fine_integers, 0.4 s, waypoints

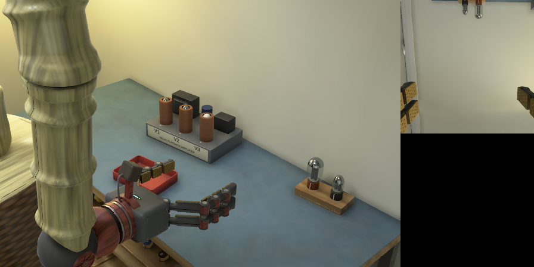R 240 -363 1123, 99 -15 -7, 15 99 -3, 132. Camera -420 -801 1658, 72 49 -49, 56 -83 1
23972,-36278,112320,998,16402,-1382,13199

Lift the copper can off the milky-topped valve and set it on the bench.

24797,-35714,112120,162,16568,-1130,9196
